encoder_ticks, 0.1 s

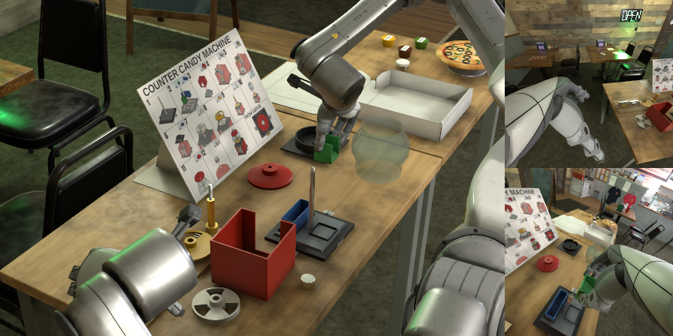R joints 112 62 -104 118 -95 98 -15, 522 -244 248, 26 2 -97, 5 -100 -1, 35, tips 15 26 134, 25 77 135, 6 77 135, -12 77 131. L joints -3 78 43 104 -78 86 -148, 443 450 392, 8 -54 -84, -99 -14 0, 104, tips 9 10 133, 25 -112 135, 6 -113 135, -11 -113 131. Torso joints 655. Base. Camera -109 1046 1092, 45 -71 -54, -85 -53 0
3319,2750,867,3392,963,3161,1878,35,15,26,134,25,77,135,6,77,135,-12,77,131,2018,2938,2537,3236,1159,3021,364,104,9,10,133,25,-112,135,6,-113,135,-11,-113,131,655,0,0,2048

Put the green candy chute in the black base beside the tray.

3270,2708,849,3392,944,3142,1948,20,15,47,128,24,65,132,6,71,133,-12,73,131,2018,2938,2537,3237,1159,3021,365,104,9,10,133,25,-112,135,6,-113,135,-11,-113,131,655,0,0,2048
